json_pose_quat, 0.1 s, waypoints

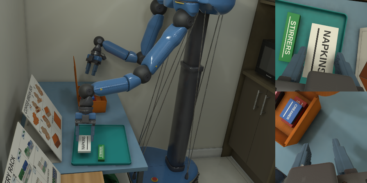R 516 -211 937, 28 34 -90, 71 -70 -5, 44. L 608 494 871, 5 41 -91, 99 -10 1, 58. Base. Camera 720 1686 1648, -26 -88 -40, -97 24 9
{"right": {"position": [0.516, -0.211, 0.937], "rotation": [0.108, -0.901, -0.370, -0.199], "gripper": 0.044}, "left": {"position": [0.608, 0.494, 0.871], "rotation": [0.137, -0.726, -0.656, -0.158], "gripper": 0.058}, "base": [0.000, 0.000, 0.000]}

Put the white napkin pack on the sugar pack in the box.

{"right": {"position": [0.516, -0.211, 0.936]}, "left": {"position": [0.594, 0.450, 0.892], "rotation": [0.130, -0.768, -0.606, -0.164], "gripper": 0.051}}
